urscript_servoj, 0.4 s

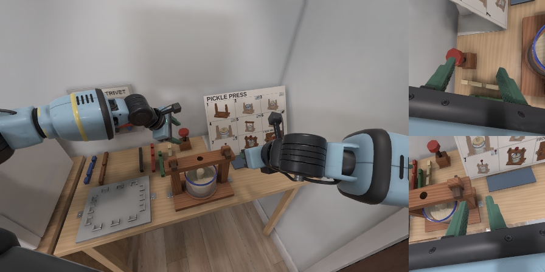R joints 109 33 -95 117 -134 63 67, 531 -37 230, 63 34 -70, 48 -88 0, 30. L joints 109 50 -99 94 74 -45 154, 633 235 186, 55 -29 -78, -83 -29 -48, 70. Torso joints 464. Base. Camera 159 19 592, 75 17 -64, 22 -98 0
servoj([1.8944, 0.5815, -1.6502, 2.0435, -2.3428, 1.0953, 1.1715]) # right
rq_move(186) # right
servoj([1.8940, 0.8685, -1.7198, 1.6454, 1.2894, -0.7781, 2.6857]) # left
rq_move(93) # left
set_torso([0.464])
set_base([0.000, 0.000, 0.0000])

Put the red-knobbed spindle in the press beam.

servoj([1.7353, 0.8628, -1.6155, 1.4564, 1.4919, -0.5184, 2.8411]) # left
